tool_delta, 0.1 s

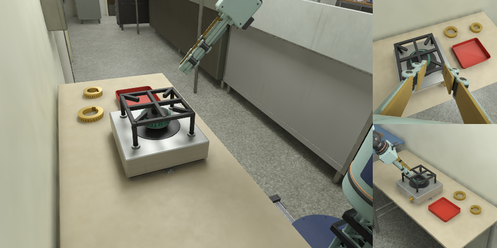R 19 263 725, -59 80 -6, 4 11 99, 46. Base. Camera 514, 3 55 83, 100 -5 0

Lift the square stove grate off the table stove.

R500487507508500483493 B500500500
